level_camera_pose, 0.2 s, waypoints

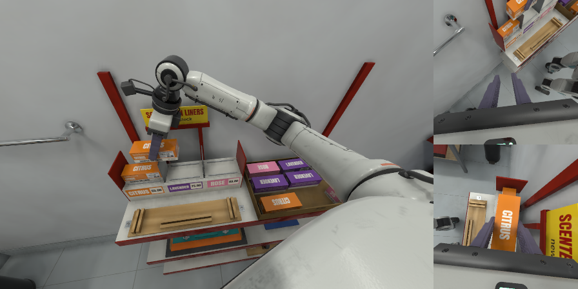R -204 327 349, -42 91 2, -8 -6 99, 53. L -449 211 98, 18 91 38, 90 0 -44, 30. Base. Head -30 41. Camera 566, 0 66 75, 100 0 0
R449582337458591502492494599053 L388553274518591538590500456030 B500500500 E500500

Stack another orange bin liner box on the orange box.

R435582337457590501487493599048 E501500
